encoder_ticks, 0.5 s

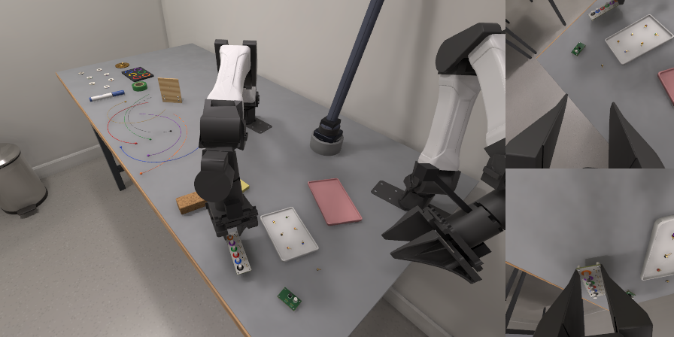R joints 39 52 51 57 80 -21, 459 44 30, 16 35 -92, -89 46 2, 29. L joints -39 -21 142 43 46 79, 313 314 113, 59 -41 -69, -79 -47 -39, 58. Camera 697 325 533, -55 -51 -65, -69 73 1
2496,2636,2628,2693,2961,1805,29,1601,1812,3663,2536,2574,2948,58

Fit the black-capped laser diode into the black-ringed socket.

2487,2310,3086,2514,2836,1908,19,1903,1982,3445,2637,2765,2778,41
